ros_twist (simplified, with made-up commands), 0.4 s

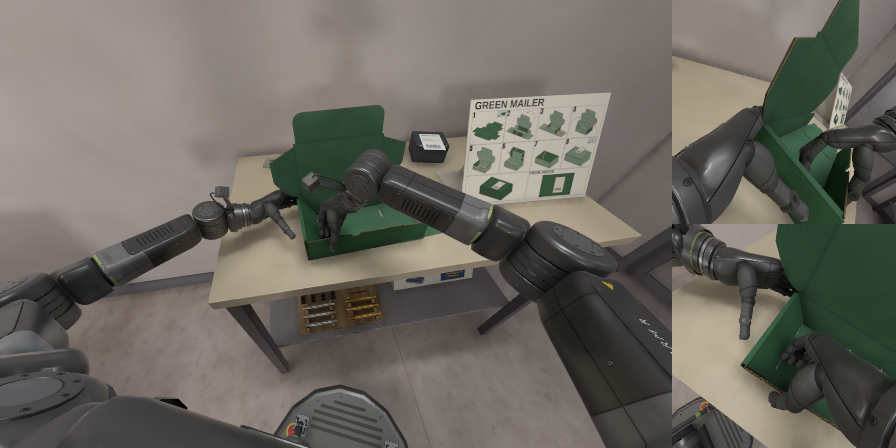R 449 130 927, -40 8 -91, 79 53 -30, 53, tips 14 13 124, 20 81 125, 4 81 125, -12 82 121, -28 85 109. L 503 208 949, 3 -95 -32, -100 0 -9, 96, tips 13 29 114, 21 -121 114, 4 -120 117, -12 -121 113, -28 -116 93. Base. Head 13 45. Camera 91 21 1384, 66 16 -73, 23 -97 -1

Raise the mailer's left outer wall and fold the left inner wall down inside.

right_twist: {linear: {x: 0.000, y: 0.000, z: 0.000}, angular: {x: 0.00, y: 0.00, z: 0.00}}
right_gripper: {position: 0.052}
right_thumb: {thumb_x: 0.003, thumb_y: -0.001, thumb_z: 0.000}
right_index: {index_x: 0.000, index_y: 0.000, index_z: 0.000}
right_middle: {middle_x: 0.000, middle_y: 0.000, middle_z: 0.000}
right_ring: {ring_x: 0.000, ring_y: 0.000, ring_z: 0.000}
right_little: {little_x: 0.000, little_y: 0.000, little_z: 0.000}
left_twist: {linear: {x: 0.002, y: -0.005, z: -0.026}, angular: {x: 0.07, y: -0.31, z: 0.09}}
left_gripper: {position: 0.096}
left_thumb: {thumb_x: 0.000, thumb_y: 0.000, thumb_z: 0.000}
left_index: {index_x: 0.002, index_y: 0.003, index_z: 0.001}
left_middle: {middle_x: 0.000, middle_y: 0.000, middle_z: 0.000}
left_ring: {ring_x: 0.000, ring_y: 0.000, ring_z: 0.000}
left_little: {little_x: 0.000, little_y: 0.000, little_z: 0.000}
cmd_vel: {linear: {x: 0.000, y: 0.000}, angular: {z: 0.000}}
head: {pan: 0.00, tilt: 0.00}
